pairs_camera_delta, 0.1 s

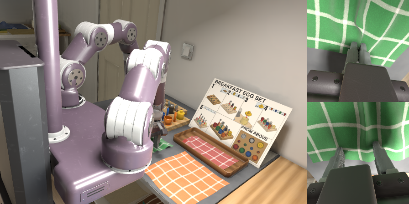R -15 207 1135, -12 91 40, 75 -18 63, 60. L -127 133 1266, -13 91 40, -75 18 -64, 6. Base. Camera 1474, 11 -90 -42

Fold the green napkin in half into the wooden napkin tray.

R: position x=+0 y=+3 z=+1 | L: position x=-2 y=+3 z=+0 rotation rx=-0.3 ry=-0.1 rz=+0.2 grip=+1
